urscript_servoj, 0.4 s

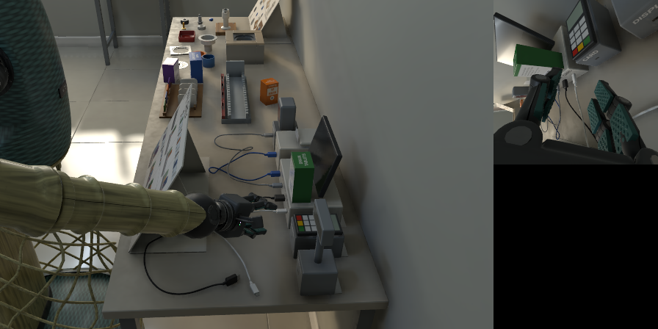R joints 132 66 17 120 57 -4 -59, 692 -315 136, 58 60 -55, -40 -38 -84, 50. Torso joints 730. Base. Camera 612 -1124 853, 5 82 -58, 100 -5 1
servoj([2.3109, 1.1530, 0.2914, 2.0918, 1.0032, -0.0656, -1.0369])
rq_move(141)
set_torso([0.730])
set_base([0.000, 0.000, 0.0000])

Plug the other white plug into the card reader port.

servoj([2.3714, 1.0117, 0.2749, 2.1143, 1.2658, 0.4285, -0.9590])
set_torso([0.731])
set_base([0.000, 0.000, 0.0002])
